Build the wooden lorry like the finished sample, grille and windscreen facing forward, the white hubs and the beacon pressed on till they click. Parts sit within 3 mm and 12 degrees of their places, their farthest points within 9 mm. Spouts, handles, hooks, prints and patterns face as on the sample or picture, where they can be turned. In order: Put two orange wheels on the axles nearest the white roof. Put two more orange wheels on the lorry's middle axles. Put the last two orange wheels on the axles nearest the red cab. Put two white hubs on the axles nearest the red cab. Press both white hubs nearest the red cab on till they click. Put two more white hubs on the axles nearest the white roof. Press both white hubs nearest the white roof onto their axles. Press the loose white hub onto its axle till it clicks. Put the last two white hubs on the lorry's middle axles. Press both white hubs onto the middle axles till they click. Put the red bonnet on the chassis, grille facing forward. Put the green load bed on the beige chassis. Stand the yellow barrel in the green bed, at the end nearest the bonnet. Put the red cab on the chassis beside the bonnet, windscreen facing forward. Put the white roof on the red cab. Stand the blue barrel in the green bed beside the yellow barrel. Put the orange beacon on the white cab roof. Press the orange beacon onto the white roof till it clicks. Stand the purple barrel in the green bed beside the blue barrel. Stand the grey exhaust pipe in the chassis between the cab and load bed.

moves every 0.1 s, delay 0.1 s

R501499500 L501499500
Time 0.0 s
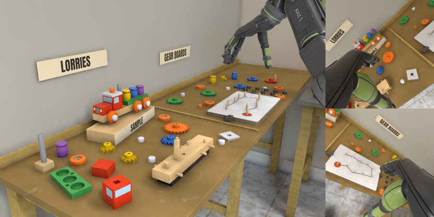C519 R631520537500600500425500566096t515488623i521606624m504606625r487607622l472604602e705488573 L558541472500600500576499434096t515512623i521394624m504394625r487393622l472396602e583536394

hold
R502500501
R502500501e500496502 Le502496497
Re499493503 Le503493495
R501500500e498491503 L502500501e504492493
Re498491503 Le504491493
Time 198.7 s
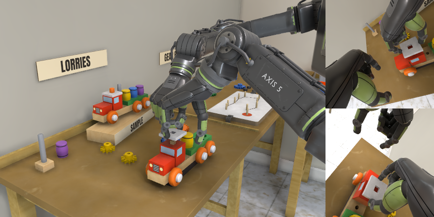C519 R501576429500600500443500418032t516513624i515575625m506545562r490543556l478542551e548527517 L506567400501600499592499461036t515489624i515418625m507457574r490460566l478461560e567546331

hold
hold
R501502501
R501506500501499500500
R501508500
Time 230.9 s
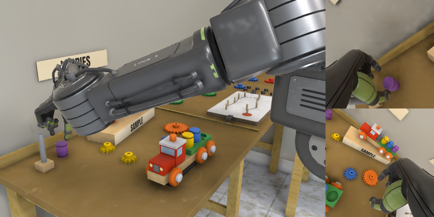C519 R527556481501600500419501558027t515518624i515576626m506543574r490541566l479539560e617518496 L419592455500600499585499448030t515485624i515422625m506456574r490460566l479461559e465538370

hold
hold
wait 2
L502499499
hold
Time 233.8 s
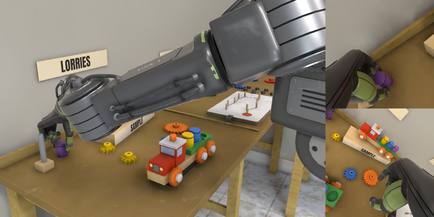C519 R527556481501600500419501558027t515518624i515576626m506543574r490541566l479539560e617518496 L420602455500600499586500449019t515477624i515429625m506456574r490460566l479461559e467541371

Lt500501500i500501500
Lt500496499i500504499m500500499r500500499
Lt501491498i501508498m500500497r500500497l500499498
Lt501488498i501510498l501500497
R504496502 L501494499m500500497r500500497l501499497
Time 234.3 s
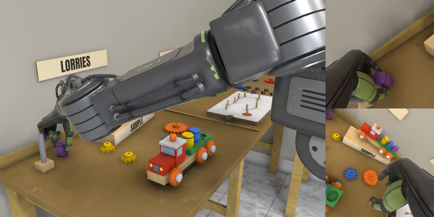C519 R527556481501600500419501558027t515518624i515576626m506543574r490541566l479539560e617518496 L420602455500600499586499449018t515476624i515430625m506456572r490460564l479461557e467541371

R509491506 L502485499i501511498m500500497r500500497l501499498
R514486510 L511475500500502500500m500500497r500500497l501500498
R517483512 L527470500500505500500m500500497r500500497l500500498
R517482512 L542469501500508500500m500500497r500500497l500500498
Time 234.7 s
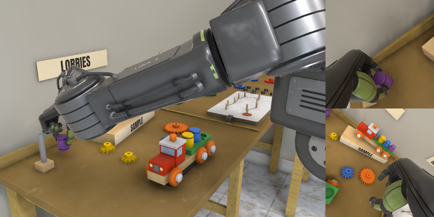C519 R532551485501600500419501558027t515518624i515576626m506543574r490541566l479539560e624516496 L425593455500600499584500445017t515476624i515431625m506456568r490460561l479460555e465539367

R516483512 L552471501500509500500
R512487509 L557475502500509500500m500500497r500499498l500499498e497497493
L559478502500509499500e498497498
R501498500 L560480502500509499500
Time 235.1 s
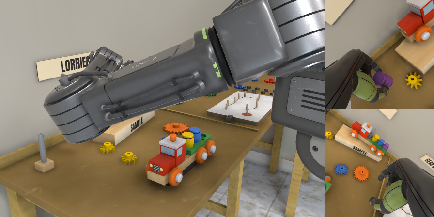C519 R537546489501600500419501558027t515518624i515576626m506543574r490541566l479539560e629513496 L449582456500600500576500435017t515476624i515431625m506456565r490460558l479459552e464538363

L561481502500510499500m500499498r500499498l500499499
L562483502499510499500
L562484502499509500500
L562486503500509500500r499498499e508501521
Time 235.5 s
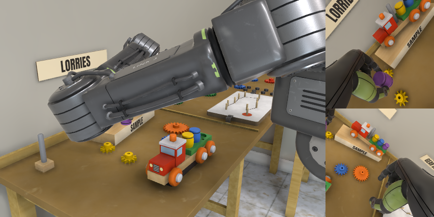C519 R537546489501600499419501558027t515518624i515576626m506543574r490541566l479539560e629513496 L475575458500600500566500425018t515476624i515431625m506455563r490459556l478458551e465539368

L562488502500510499500e509500523
L562490502500510499500
L562493502500509500500
L561499502500509500500
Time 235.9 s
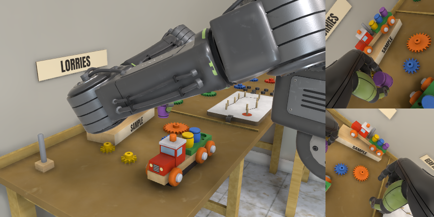C519 R537546489501600499419501558027t515518624i515576626m506543574r490541566l479539560e629513496 L502571459500600500554500416018t515476624i515431625m506455563r490457556l478458551e471541379

L560508501500509499500
L549520501500508499500
L530534500500506500500e514515505
L514532499500504500500
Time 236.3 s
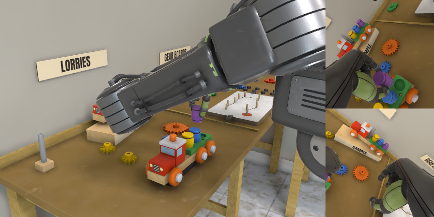C519 R537546489501600499419501558027t515518624i515576626m506543574r490541566l479539560e629513496 L523580461500600500544500410018t515476624i515431625m506455563r490457556l478458551e479547386

L504516498
hold
hold
hold
hold
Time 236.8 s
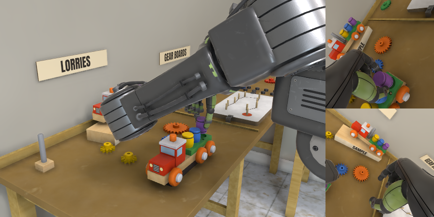C519 R537546489501600500419501558027t515518624i515576626m506543574r490541566l479539560e629513496 L524584460500600500543500410018t515476624i515431625m506455563r490457556l478458551e480549386

L499499499
hold
L499499498
L499499498
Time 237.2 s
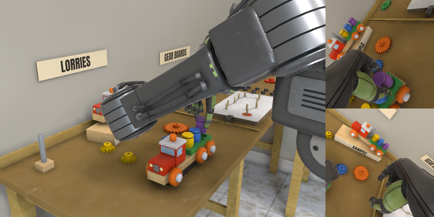C519 R537546489501600499419501558027t515518624i515576626m506543574r490541566l479539560e629513496 L524584460500600500543500410018t515476624i515431625m506455563r490457556l478458551e480549385

hold
hold
L500503499
L500507499
L500507498
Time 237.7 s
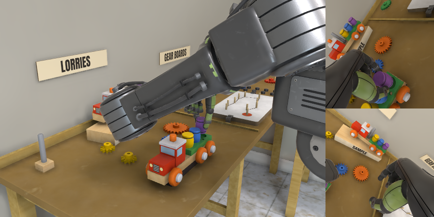C519 R537546489501600499419501558027t515518624i515576626m506543574r490541566l479539560e629513496 L524585460500600500543500410018t515476624i515431625m506455563r490457556l478458551e480549385

L500504498
L500502499
L500502499
L500504498
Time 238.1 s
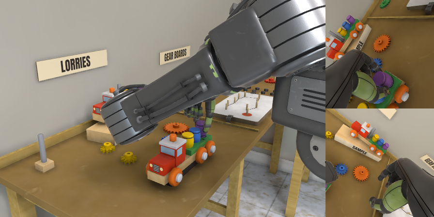C519 R537546489501600499419501558027t515518624i515576626m506543574r490541566l479539560e629513496 L524587460500600500543500410018t515476624i515431625m506455563r490457556l478458551e480550384

L499506498
L499504499
hold
hold
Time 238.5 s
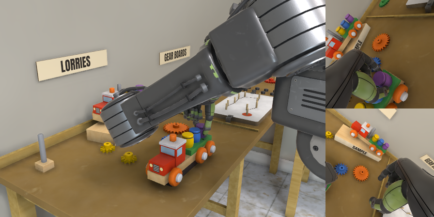C519 R537546489501600500419501558027t515518624i515576626m506543574r490541566l479539560e629513496 L524589460500600500543500410018t515476624i515431625m506455563r490457556l478458551e480551384

Lt500492498i501508498
Lt500497500i500503500
Lt500501500i500499500
Lt500503500i500497500
Lt500505500i500495500
Lt500505500i500495500m500501505r500502504l501502502
Lt500503500i500497500m500502507r500501504l501503503
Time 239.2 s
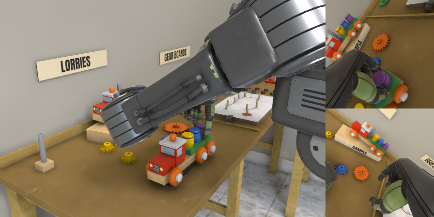C519 R537546489501600499419501558027t515518624i515576626m506543574r490541566l479539560e629513496 L524590460500600500543500410025t515481624i515426625m506456564r490458557l478459552e480551384

Lm500502507r500502507l501502506
L500497498m500500506
L500490499m500499504r500501505
L498482499m500499503r500500502l500500502
